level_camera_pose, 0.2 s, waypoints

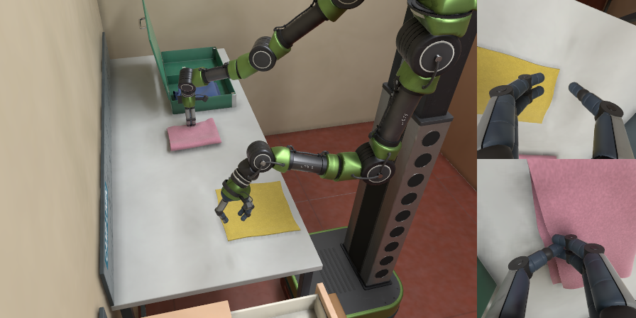R -203 1131 1575, 4 98 -20, 19 -21 -96, 0, tips 0 2 140, 12 2 143, -12 2 143. L -7 1025 931, -5 100 -2, -92 -5 -40, 37, tips 0 28 146, 12 -27 147, -12 -27 147. Base. Camera 1953, 0 65 76, 100 -1 0
R449783644504598480519479404000t500500500i500500500m500500500 L498756483495600498408495460037t500500500i500500500m500500500 B500500500

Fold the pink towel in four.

R449780644t500486506i500510503m500510503
